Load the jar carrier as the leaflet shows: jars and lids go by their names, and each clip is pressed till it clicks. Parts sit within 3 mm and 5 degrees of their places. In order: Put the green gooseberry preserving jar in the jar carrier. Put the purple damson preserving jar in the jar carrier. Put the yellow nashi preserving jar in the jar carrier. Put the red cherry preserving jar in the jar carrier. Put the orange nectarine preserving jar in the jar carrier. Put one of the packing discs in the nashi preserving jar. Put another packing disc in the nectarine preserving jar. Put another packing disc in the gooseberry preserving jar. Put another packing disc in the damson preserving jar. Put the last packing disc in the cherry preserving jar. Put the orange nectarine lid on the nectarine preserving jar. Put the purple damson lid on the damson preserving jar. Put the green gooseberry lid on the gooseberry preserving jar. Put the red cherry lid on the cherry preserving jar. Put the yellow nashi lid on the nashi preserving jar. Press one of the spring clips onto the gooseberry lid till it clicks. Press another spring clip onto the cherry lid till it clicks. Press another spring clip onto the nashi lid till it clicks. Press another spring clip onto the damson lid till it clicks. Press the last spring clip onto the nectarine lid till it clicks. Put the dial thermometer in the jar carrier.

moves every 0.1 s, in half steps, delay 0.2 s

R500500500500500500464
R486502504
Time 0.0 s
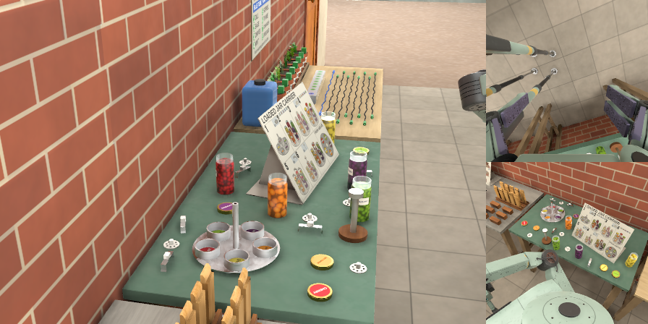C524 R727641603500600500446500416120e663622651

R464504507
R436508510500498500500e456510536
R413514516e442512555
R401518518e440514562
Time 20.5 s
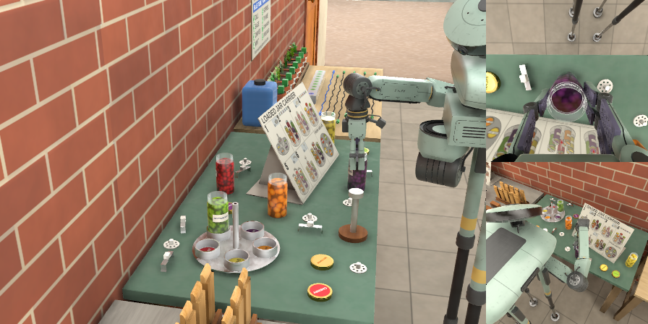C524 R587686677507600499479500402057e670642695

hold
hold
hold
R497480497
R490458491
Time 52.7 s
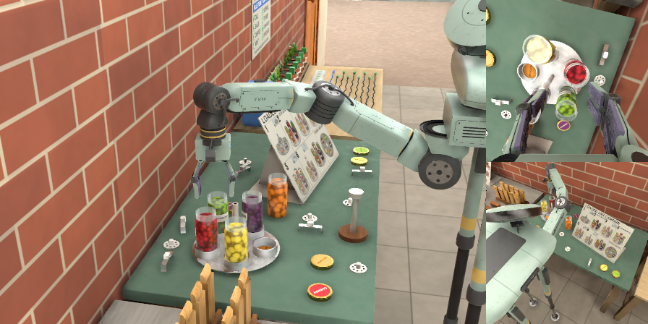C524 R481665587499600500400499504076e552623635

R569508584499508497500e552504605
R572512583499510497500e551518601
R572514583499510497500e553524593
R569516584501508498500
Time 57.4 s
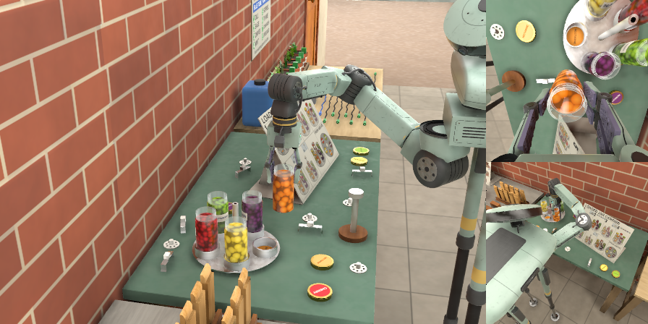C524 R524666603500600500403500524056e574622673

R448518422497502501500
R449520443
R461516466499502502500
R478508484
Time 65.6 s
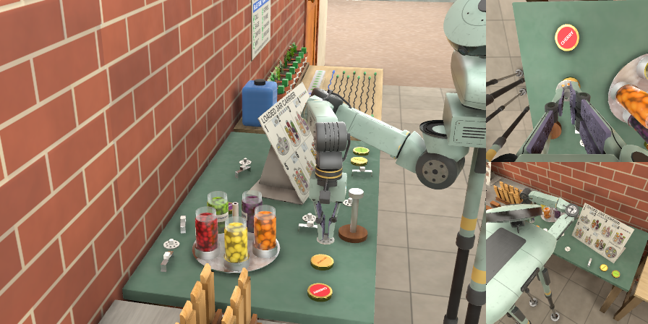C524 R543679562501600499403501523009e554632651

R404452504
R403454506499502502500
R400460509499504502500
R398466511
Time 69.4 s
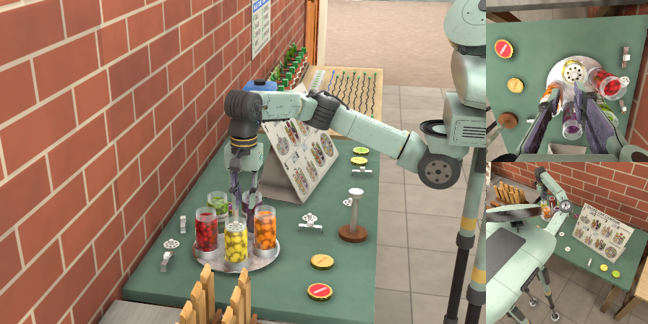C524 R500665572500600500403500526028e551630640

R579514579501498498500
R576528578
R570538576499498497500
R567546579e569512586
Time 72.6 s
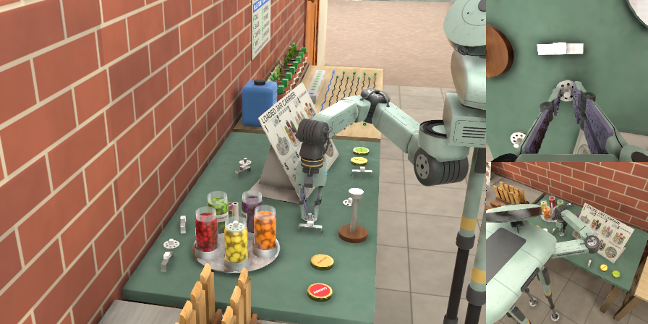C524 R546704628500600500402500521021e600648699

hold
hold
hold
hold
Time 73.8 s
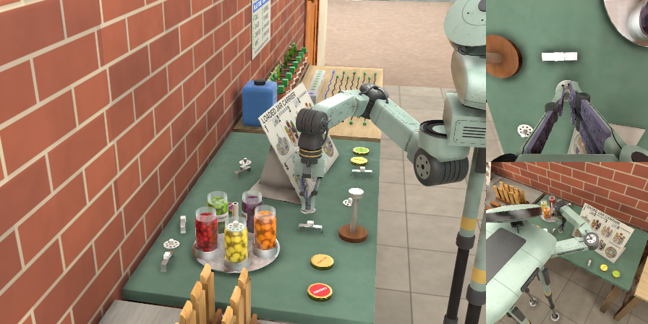C524 R543694624500600500402500521009e598643698

R455430439
R454434436500502500500
R452436436
R449438433499502502500
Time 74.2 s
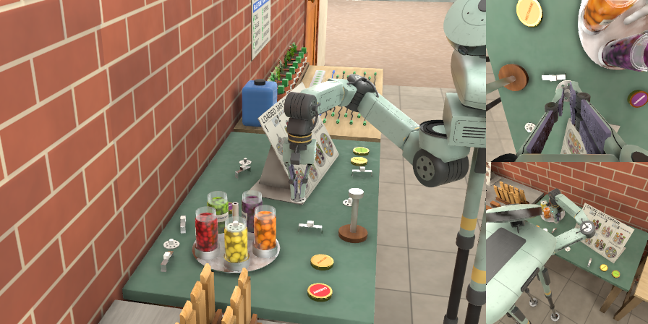C524 R534678611501600500403501523009e584633687

R447448432499504502500
R444458427
R443470424499502502500
R447482430499502502500
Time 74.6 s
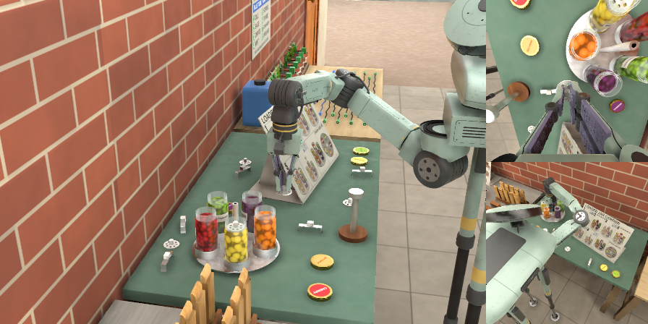C524 R523666597501600500403501525009e572625673

R457490444499502502500
R471496461
R484500478
R492502491
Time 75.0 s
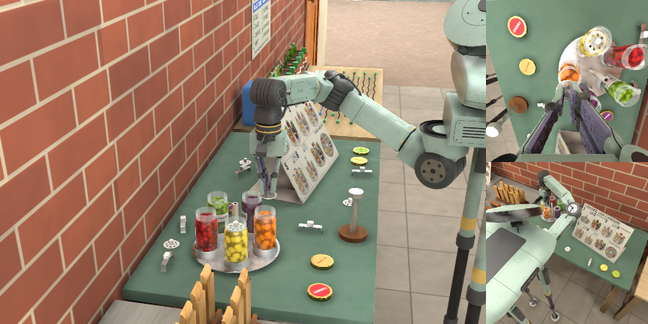C524 R512662582501600500403501526009e561622655

hold
hold
R500500500
hold
hold
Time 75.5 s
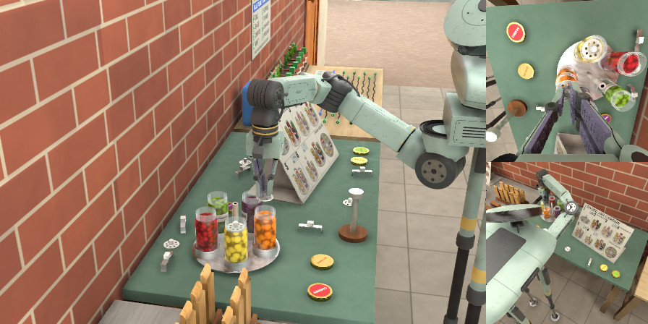C524 R511662581500600500403500526009e560622654

R502512501
R502526501
R500532500
R500530500
R501528498
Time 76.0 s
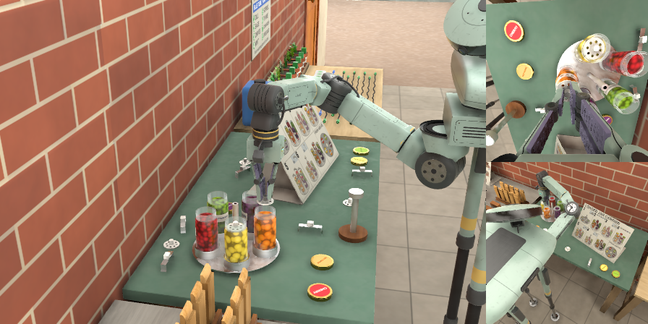C524 R511667581500600500404500526009e560624655

R500526500
R500522500
R500518500
hold
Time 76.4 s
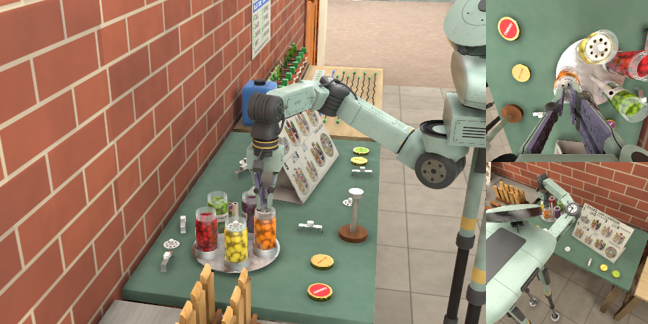C524 R511672581500600500404500526009e559626656

hold
hold
R500500500500502500510
hold
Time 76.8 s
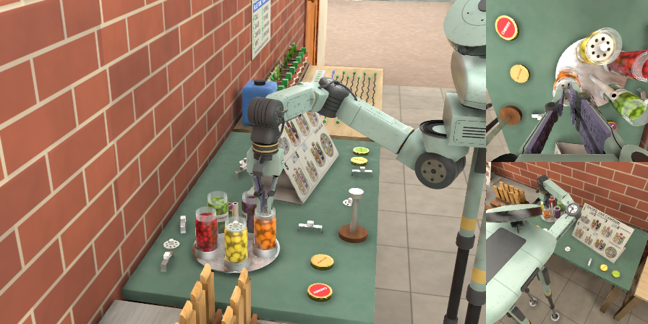C524 R511673581500600500403500526009e559627656

R500500500500500500500
hold
R504488501
R510466501
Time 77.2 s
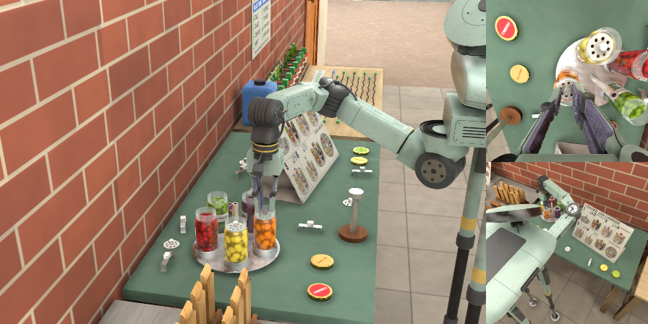C524 R511673581500600500404500527020e559627656

R530448506500500500530
R558442509
R585446511
R597454513501498498500e537478535
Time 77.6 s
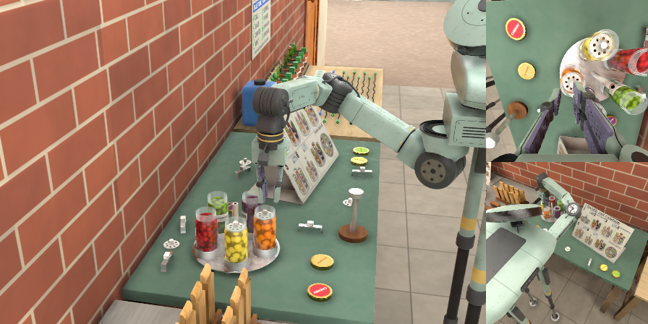C524 R516665581500600500404500527023e561623657

R605464514e524504537
R607474514501498498500e522512537
R608478517e530500535
R606480516e536490533
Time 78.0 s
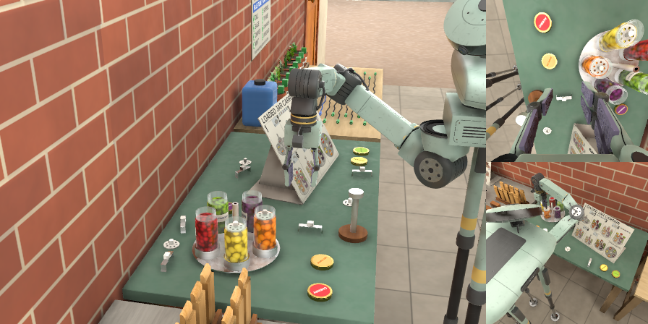C524 R537656584499600500403499526050e568619664

R594482514
R574488512
R546492507
R522496503501498498500
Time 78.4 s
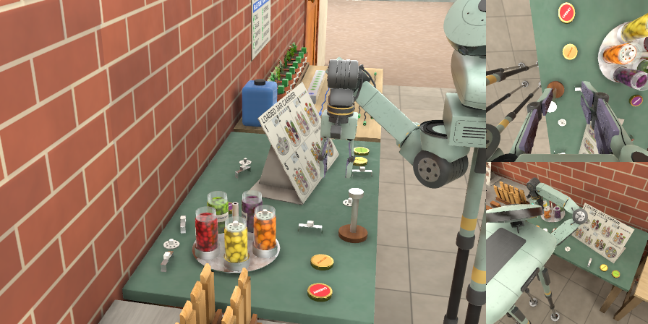C524 R558652587499600500403499525050e576618671

hold
hold
hold
hold
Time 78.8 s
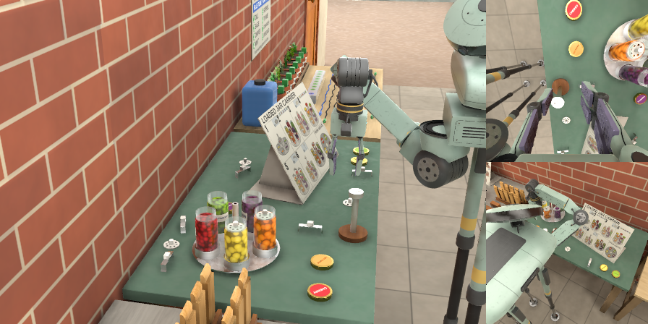C524 R562651588499600500403499525050e578617673

B500499500
B500497500
B501494500
B501491500
B502488500
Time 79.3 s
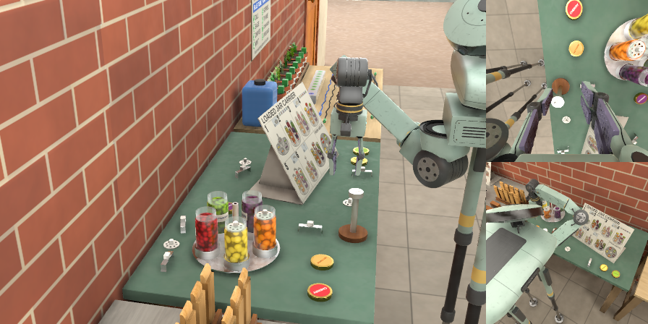C524 R562651589500600500403500525050e578618673

B502485500
B503482500
B503480500
B503477500
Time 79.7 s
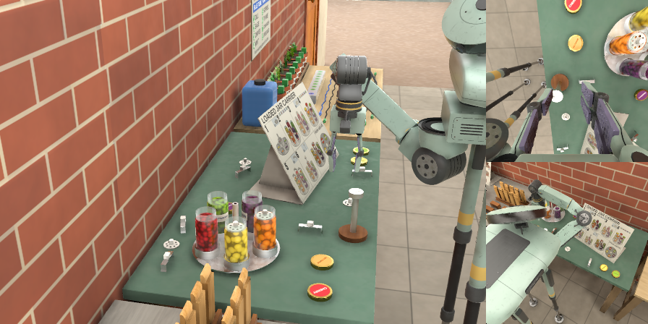C524 R563651594500600500403500525050e578618678

B503474500
B504471500
B505469500
B505467500
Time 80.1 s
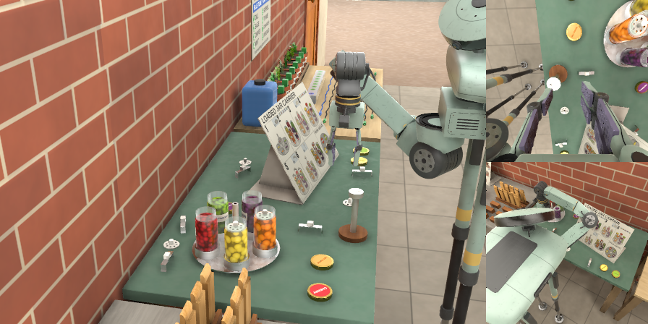C524 R564651605500600500403500525050e579618688

B505466500
B505463500
B505461500
B505460500
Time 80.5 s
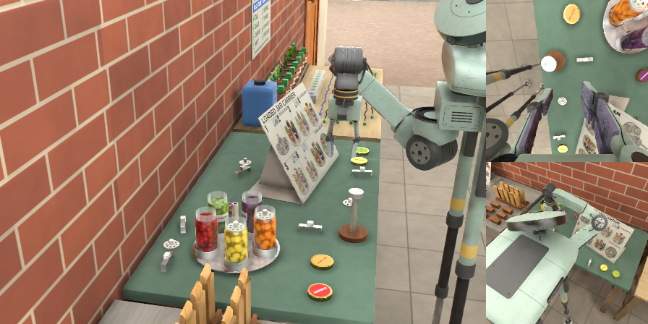C524 R565651619500600500403500525050e580618702

B506458501
B506456501
B506456500
B506455500
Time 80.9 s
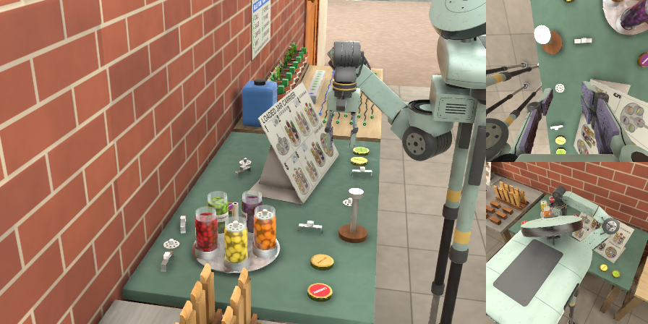C524 R566651639500600500403500524050e581618724

B507455500
B507453500
B506454500
B506454500
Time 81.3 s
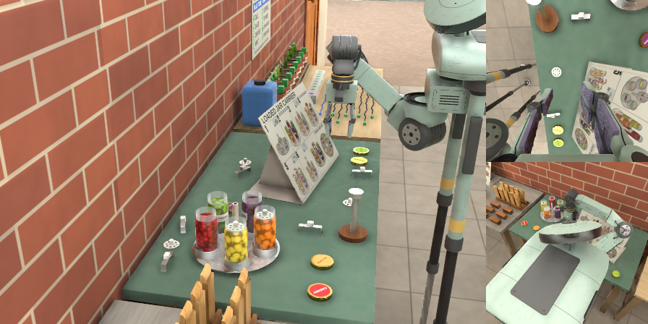C524 R568651656500600500403500524050e583618739

B506455500
B507455500
B507455500
B506456500
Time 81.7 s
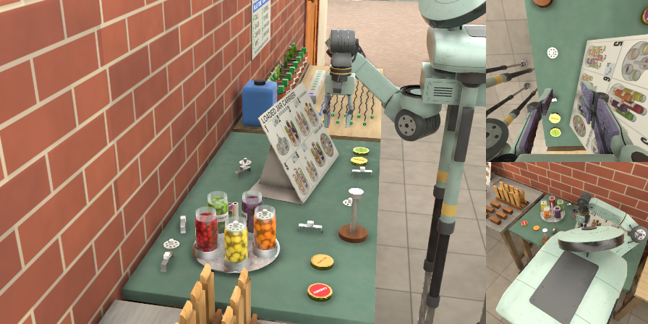C524 R569651676500600500403500524050e584618759

B506458500
B506458501
B506460501
B505461500
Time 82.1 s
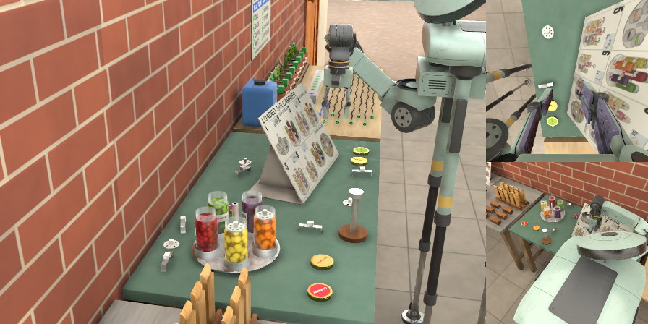C524 R571651695500600500403500524050e585618778

B505462500
B505465500
B505466500
B504469500
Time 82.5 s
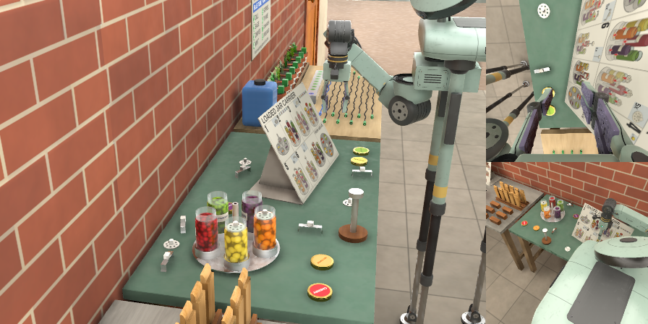C524 R572651714500600500403500524050e587618798

B504472500
B504474500
B503477500
B503479500
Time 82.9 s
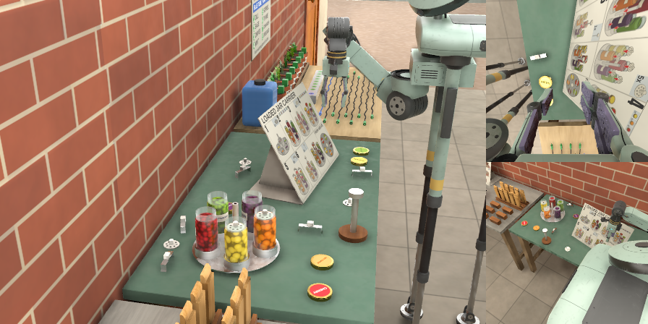C524 R573651726500600500403500524050e588618811

B502482500
B502484500
B502488500
B502491500
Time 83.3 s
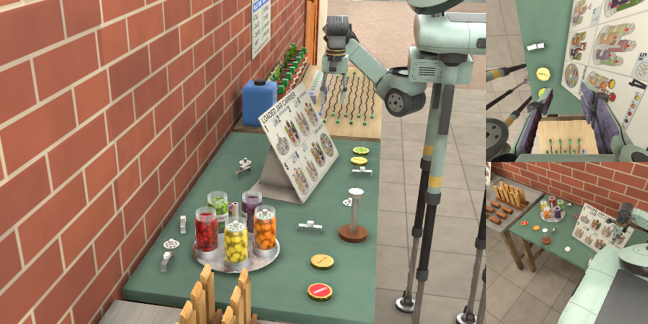C524 R574651734500600500403500524050e588618817

B501494500
hold
hold
hold
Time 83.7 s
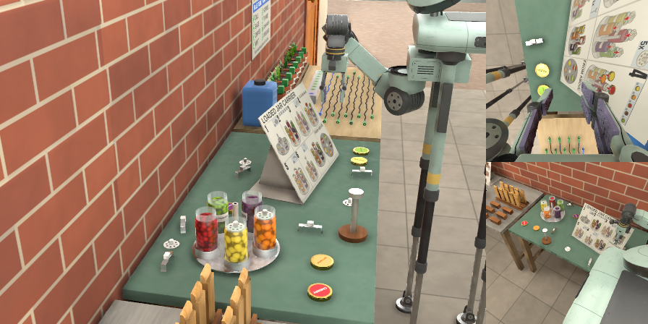C524 R574651737500600500403500524050e589618822

hold
hold
R502494526
R503490554
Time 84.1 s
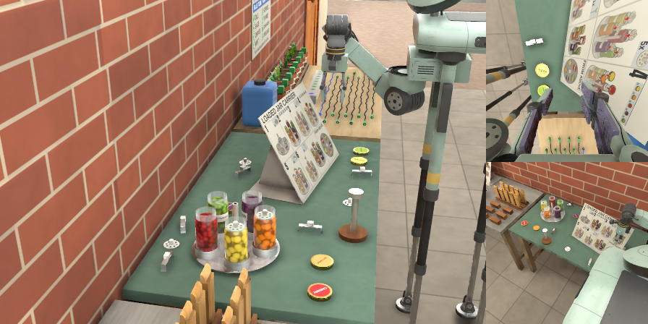C524 R574651737500600500403500524050e589618822

R502490583
R495494599
R478498606e572524562
R463506599e587498550
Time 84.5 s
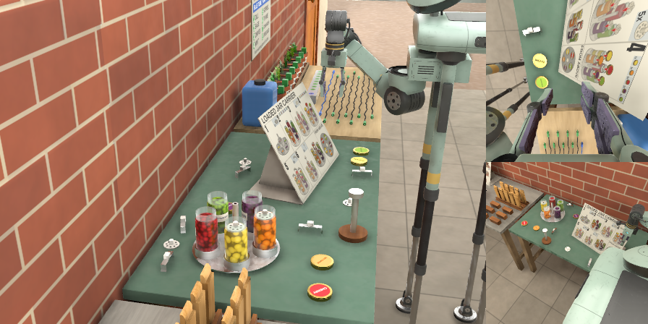C524 R574649750499600500403500524050e594622829

R441514590502498501500e563502533
R422524569e533498515
R408534543e497498497
R401538520e465506486
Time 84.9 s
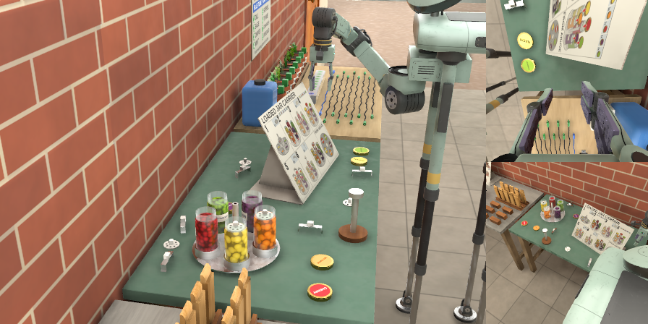C524 R564651770500600499403500523050e608626840

R396544497
R397548481502498501500
R404550464
R406550452
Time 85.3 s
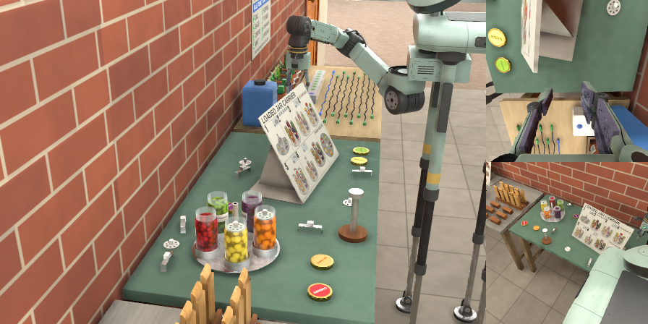C524 R543660774501600500403501523050e603627838

R413550444
R419550438
R420552429
R424552424499498504500
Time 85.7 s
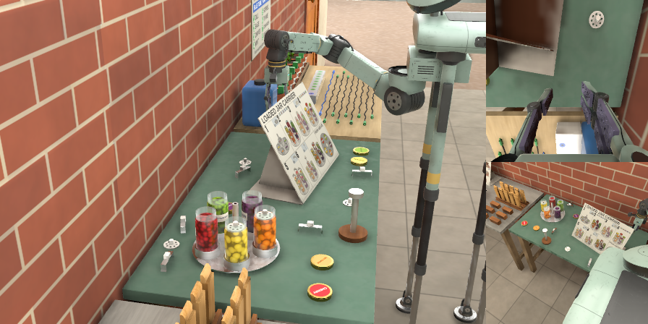C524 R525670764501600500403501523050e587630828

R430552418
R436550418
R440548415
R445546417
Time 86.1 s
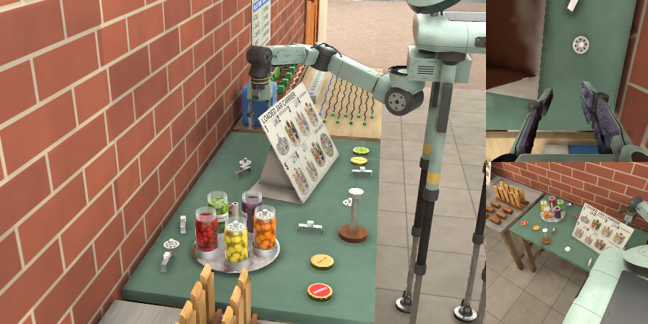C524 R509681749501600500402501522050e572635815

R457536433
R471526448
R483514469
R492506485
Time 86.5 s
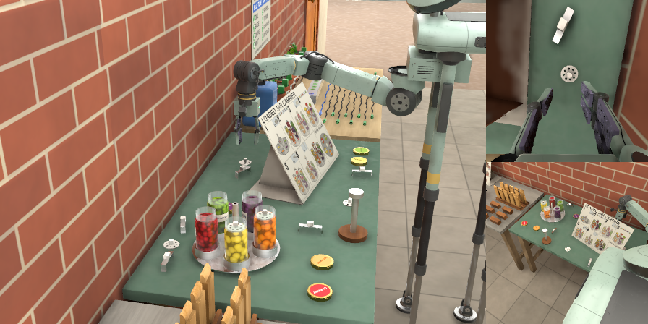C524 R499690734501600500402501522050e562640799

hold
hold
R501500498
hold
hold
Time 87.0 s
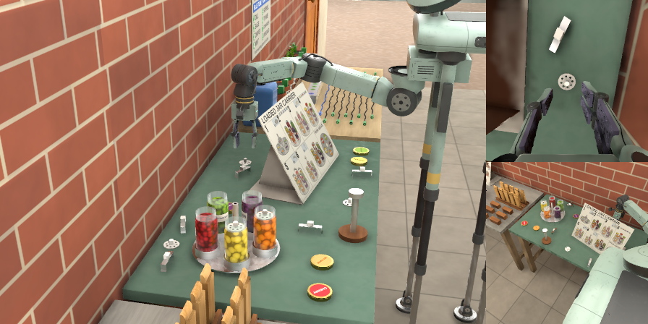C524 R497691731500600500402500522050e561641795

hold
hold
hold
R499502497
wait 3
R501520498500498500482
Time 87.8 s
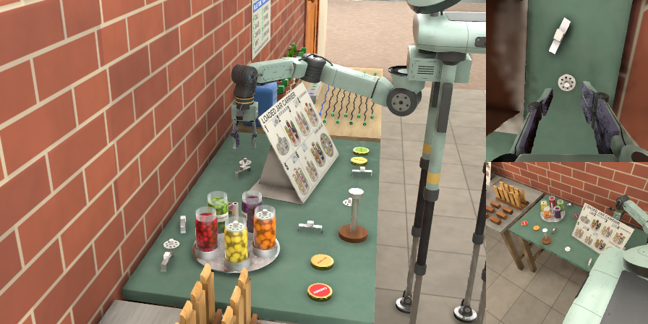C524 R497691731500600500402500522050e560641795

R501540498500498500472
R500548500
R500544500
R500536500
